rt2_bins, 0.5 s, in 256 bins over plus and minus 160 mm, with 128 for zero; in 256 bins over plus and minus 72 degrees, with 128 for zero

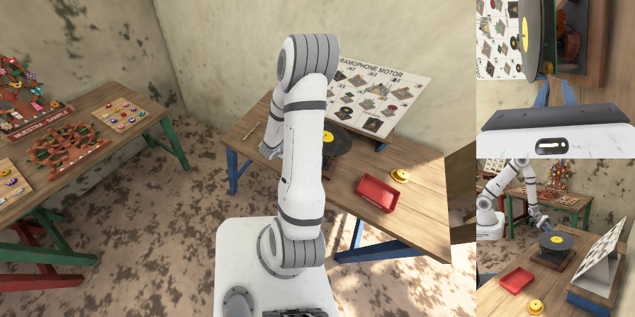R 527 -155 121, 53 -70 -48, -44 25 -86, 24. Base. Camera -4 147 740, 58 -2 -81, -4 -100 0

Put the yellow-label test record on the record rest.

0 87 129 139 107 94 112 199 128 128 128
